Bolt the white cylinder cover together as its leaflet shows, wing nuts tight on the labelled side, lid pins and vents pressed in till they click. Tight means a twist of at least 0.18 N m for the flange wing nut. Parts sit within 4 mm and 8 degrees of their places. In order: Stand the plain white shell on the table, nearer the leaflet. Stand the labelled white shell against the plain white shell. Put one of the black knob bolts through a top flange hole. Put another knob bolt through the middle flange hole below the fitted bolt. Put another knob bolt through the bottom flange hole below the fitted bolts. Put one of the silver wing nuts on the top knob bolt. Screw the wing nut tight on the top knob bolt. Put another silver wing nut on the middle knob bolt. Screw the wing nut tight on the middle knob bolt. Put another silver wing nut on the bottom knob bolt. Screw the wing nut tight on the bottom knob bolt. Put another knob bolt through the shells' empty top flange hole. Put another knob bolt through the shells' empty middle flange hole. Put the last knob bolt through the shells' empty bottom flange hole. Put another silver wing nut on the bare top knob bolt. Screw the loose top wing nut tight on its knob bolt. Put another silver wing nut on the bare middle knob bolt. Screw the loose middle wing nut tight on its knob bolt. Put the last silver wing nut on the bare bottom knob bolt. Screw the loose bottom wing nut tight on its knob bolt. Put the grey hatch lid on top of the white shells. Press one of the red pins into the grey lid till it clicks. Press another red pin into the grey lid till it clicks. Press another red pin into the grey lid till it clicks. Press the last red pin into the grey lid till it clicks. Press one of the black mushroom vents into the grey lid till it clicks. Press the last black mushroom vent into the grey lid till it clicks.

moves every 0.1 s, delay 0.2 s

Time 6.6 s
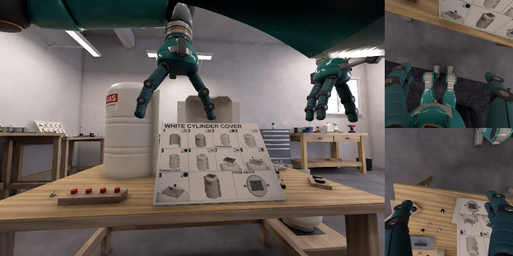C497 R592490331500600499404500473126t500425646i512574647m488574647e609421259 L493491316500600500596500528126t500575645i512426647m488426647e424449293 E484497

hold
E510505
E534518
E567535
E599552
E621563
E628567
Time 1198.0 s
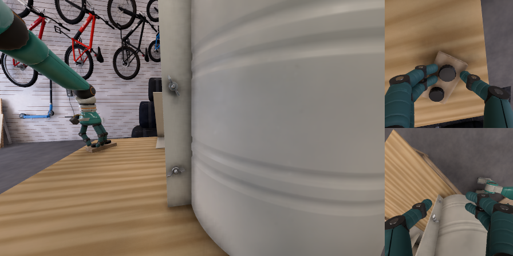C512 R615464291500600500454500411059t500461646i512538646m488537647e622439225 L385551389500600500401500511039t500529645i512473646m488472646e400464321 E534512

L501501499m500505500
Lt500496500i500504500
Lt500496500i500504500m500505500
Lt500496500i500504500m500505500
Lt500496500i500504500m500505500
Lt500498500i500504500m500505500
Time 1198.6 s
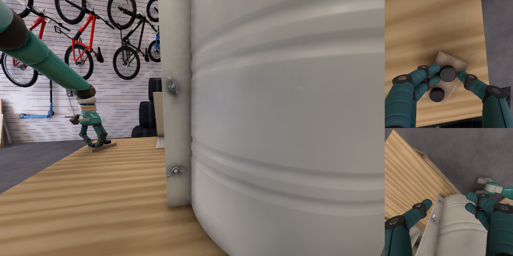C512 R615464291500600500454500411059t500461646i512538646m488537647e622439225 L385551389500600500401500511029t500524645i512477646m488478646e400463321 E534512

Lt500501500i500505500m500499500
L500500500t500494499i500504499m500504499
R499500500 L500499500t500482493i500512496m500513495
L500496500t500471487i500520492m500522491
L500493500t500476489i500518493m500519493
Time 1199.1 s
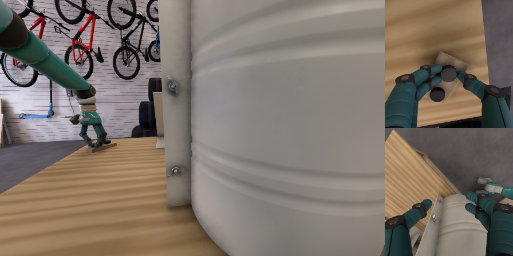C512 R615464291500600500454500411059t500461646i512538646m488537647e622439225 L386551389500600500401500511025t500522646i512480647m488481647e400463321 E534512

L500489500t500480492i500516494m500517494
L500487500
L500488500
L500490500
L500494500
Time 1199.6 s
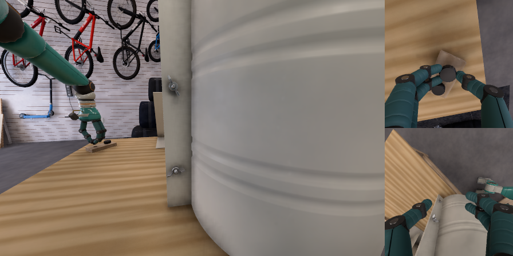C512 R615464291500600500454500411059t500461646i512538646m488537647e622439225 L386546388500600500401500511022t500520645i512480646m488481646e399460320 E534512

hold
hold
L500497500
L501492500
L505484498499500499500
L510477495498499497500
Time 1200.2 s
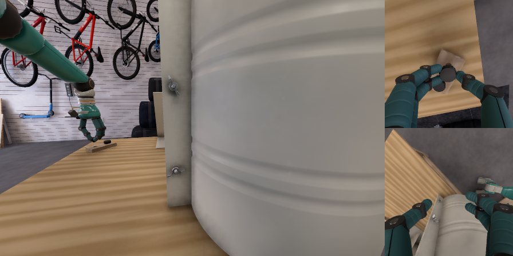C512 R615464291500600500454500411059t500461646i512538646m488537647e622439225 L386543388500600500401500511022t500520645i512480646m488481646e399459319 E534512

L519470491496498494500
L529467487495498491500
L536465483493498490500t500479491i500518493m500518493
L541465480492499490500t500476489i500520492m500520492
L543465480492500491500t500473486i500523490m500523490
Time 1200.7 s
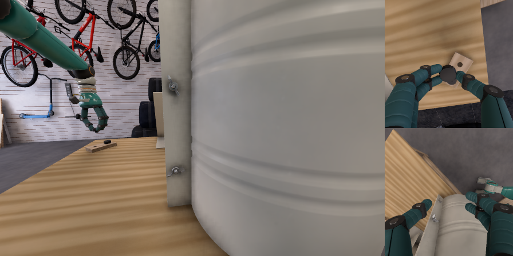C512 R615464291500600500454500411059t500461646i512538646m488537647e622439225 L394529385509599495401509508022t500520645i512480646m488481646e399450316 E534512

L544465480492500492500t500472486i500524490m500524490
L545465479493501495500
L545465479494502497500
L545465479496503499500
L544466480497503500500
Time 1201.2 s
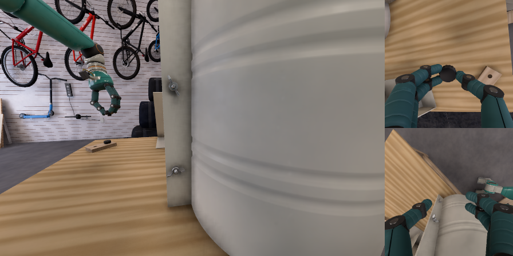C512 R615464291500600500454500411059t500461646i512538646m488537647e622439225 L418510374523596482403524505021t500520644i512481646m488482646e399440311 E534512

L545464479499502502500
L545465479501502504500
L544466479503502505500t500475488i500521491m500521491
L543467479504501505500t500472486i500524489m500523490e503505507
L540468480506499505500t500474488i500522491m500522491e507502508
